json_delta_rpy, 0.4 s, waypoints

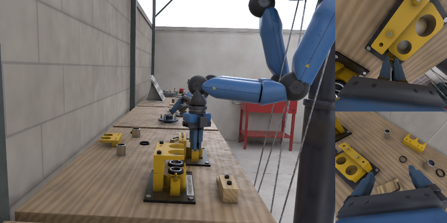R 433 -257 137, 72 16 -67, 43 -86 26, 94. L 458 -2 66, 0 1 -100, -98 -20 0, 11. Base. Camera 862 969 348, -28 -95 -15, -96 28 3

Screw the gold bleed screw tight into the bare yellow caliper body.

{"right": {"position": {"x": 0.0, "y": 0.1, "z": 0.0}}, "left": {"position": {"x": -0.7, "y": -0.4, "z": -0.1}, "rotation": {"roll": 0.0, "pitch": 0.0, "yaw": -16.9}, "grip": 0.08}, "base": {"forward": -0.3, "left": 0.4, "turn_left": 0.0}}
